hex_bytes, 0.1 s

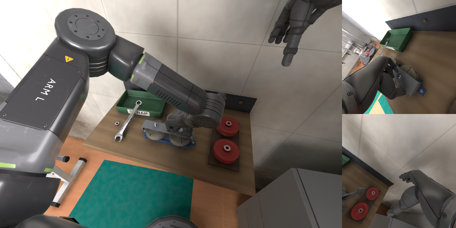R 246 151 342, 0 100 0, 24 0 97, 96, tips 15 -12 123, 21 106 124, 4 106 125, -13 107 122, -28 104 102. L 25 470 345, 0 100 -1, 72 -1 -69, 15, tips 18 -26 107, 17 -68 108, 6 -43 70, -10 -40 62, -21 -39 55. Base. Head 14 46. Camera 1415, -2 73 68, 100 2 0

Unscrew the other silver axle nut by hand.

8057FE7FF80080080000080080080080080080080080080080080080080080080080C7F47FB818805AC0D7B80080080080080080080080080080180380E7FB80980D800800800800800
